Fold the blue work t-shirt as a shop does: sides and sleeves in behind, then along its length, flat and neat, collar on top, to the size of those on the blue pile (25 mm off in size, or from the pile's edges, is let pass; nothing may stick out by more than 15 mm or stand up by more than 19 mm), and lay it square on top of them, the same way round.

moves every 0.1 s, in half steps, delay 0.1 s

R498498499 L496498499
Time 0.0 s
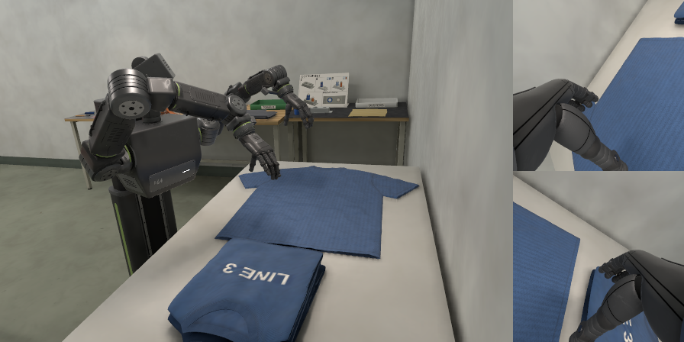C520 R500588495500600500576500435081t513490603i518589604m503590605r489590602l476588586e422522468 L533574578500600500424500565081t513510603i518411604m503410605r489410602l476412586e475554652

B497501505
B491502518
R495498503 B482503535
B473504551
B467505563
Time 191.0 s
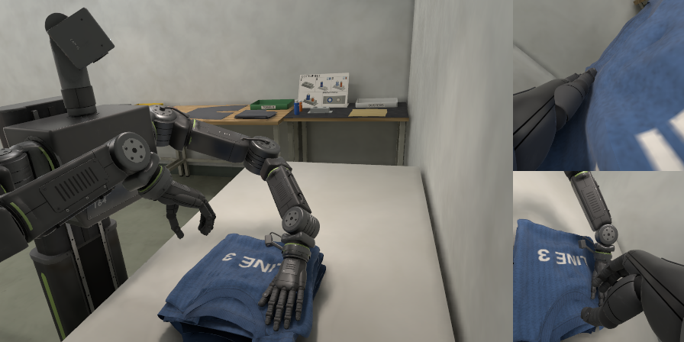C520 R463583405500600500590500544030t513518605i517560605m503561605r490561602l477563592e403549331 L506638404491596474531527591025t547413562i523380581m503371585r485379582l467397571e499578503

hold
hold
L497488501r501500500
L497470501m500501501e510476501
L497450501
L497436501
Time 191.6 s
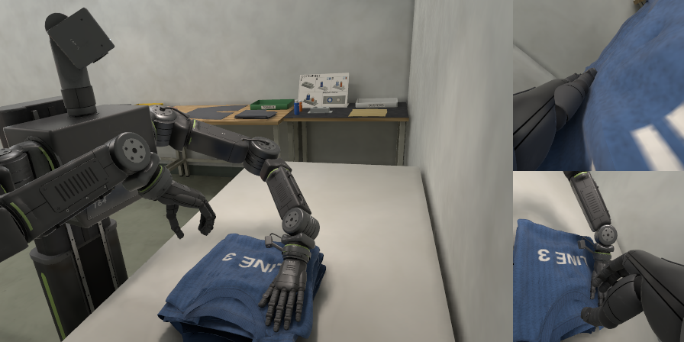C520 R463583405500600500590500544030t513518605i517560605m503561605r490561602l477563592e403549331 L506637405491596474531527591025t547413562i523380581m503371586r486378582l467397571e499577504

L496432513
L492436531
L484446562
L476462593
L472482613e476478606
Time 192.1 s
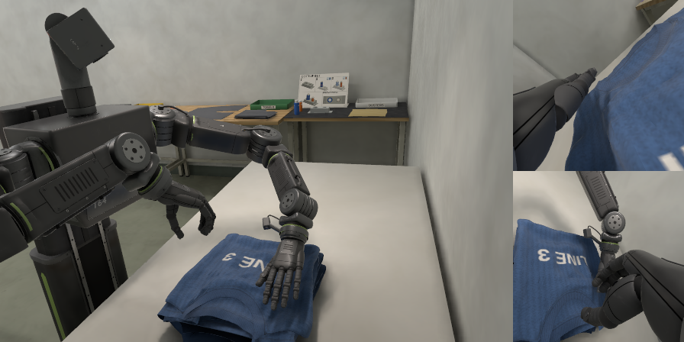C520 R463583405500600500590500544030t513518605i517560605m503561605r490561602l477563592e403549331 L504625410492596474531527591025t547413562i523380581m503372586r486379582l467397571e500569513

L470502620e468484607
L474524601r499500500
L482542570
L490552539
L494556517
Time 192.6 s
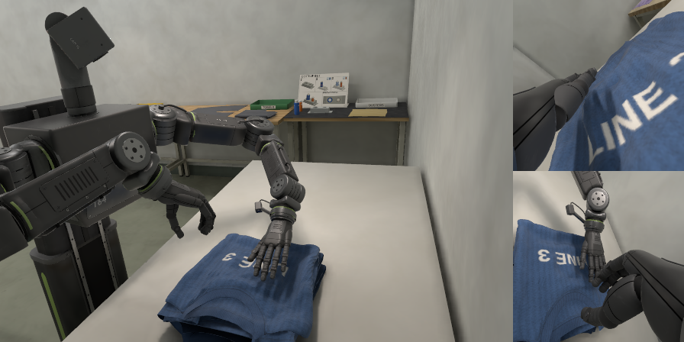C520 R463583405500600500590500544030t513518605i517560605m503561605r490561602l477563592e403548331 L500626428492596474531527591025t547413562i523380581m503372586r485378582l467397571e496568528

L496552507
L497546503
L497538501
L497530501
hold
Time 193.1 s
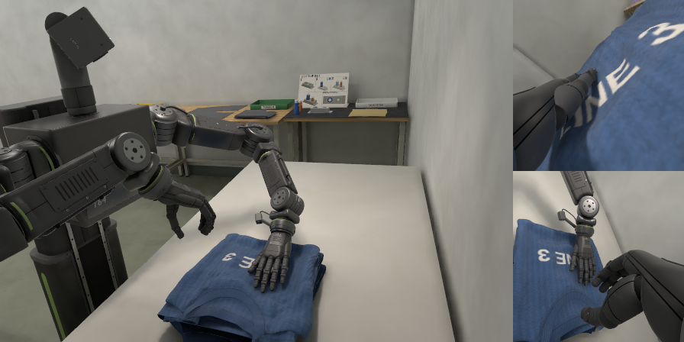C520 R463583405500600500590500544030t513518605i517560605m503561605r490561602l477563592e403548331 L500637430491596474531527591025t547413562i523380581m503371586r485378582l467397571e494574528

L498510499
hold
hold
L499502502r501500501
hold
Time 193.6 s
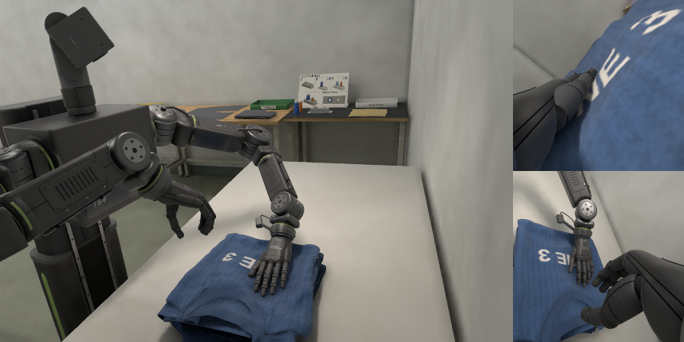C520 R463583405500600500590500544030t513518605i517560605m503561605r490561602l477563592e403548331 L500638430491596474531528591026t547413562i523379580m503371585r485378581l467397571e493575527

Li499501502
Lr500501501
hold
Lr499500500
hold
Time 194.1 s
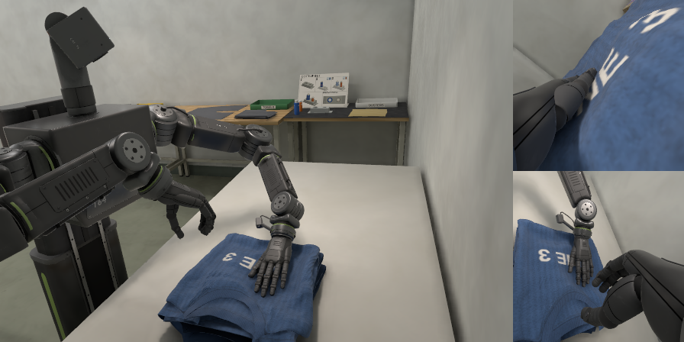C520 R463583405500600500590500544030t513518605i517560605m503561605r490561602l477563592e403548331 L500639430491596474531527591025t547413562i522379582m503371585r485378582l467397571e493575528

L498498499i500501500
L498484499m501501501r500501500
L499464497i500500499
L498446499e508468507
L496436499m500499500
L487434500
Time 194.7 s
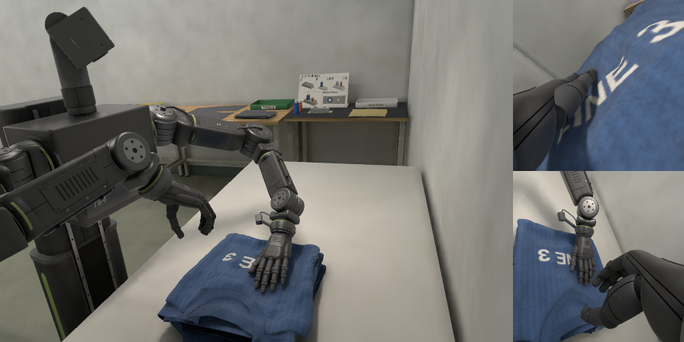C520 R463583405500600500590500544030t513518605i517560605m503561605r490561602l477563592e403548331 L500633430491596474531527591025t547413562i522380581m504372586r485379582l467397571e494571529

L473438500
L450450499
L429466498m499500499
L416488498
L415506498m499500500e503492499
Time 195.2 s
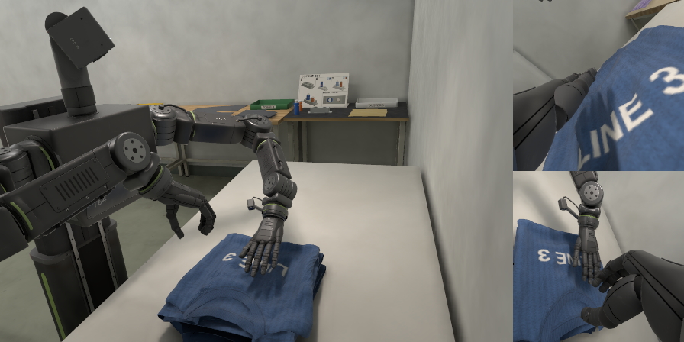C520 R463583405500600500590500544030t513518605i517560605m503561605r490561602l477563592e403548331 L494624430492596475531527591025t547413562i522380581m504371586r485379582l467397571e494566531

L431528499
L454542498m500500501
L475552498
L487554500
L493550502m500499498
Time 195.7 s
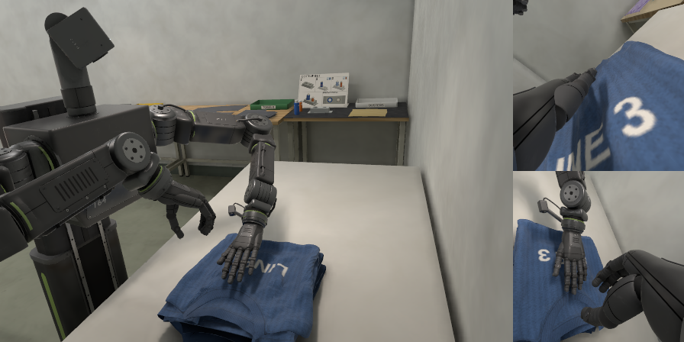C520 R463583405500600500590500544030t513518605i517560605m503561605r490561602l477563592e403549331 L482630430491596474531527591025t547413562i522380581m503371586r485379581l467397571e495568530

L497544501
L497536501
L498528499m500499498
L498518499
hold
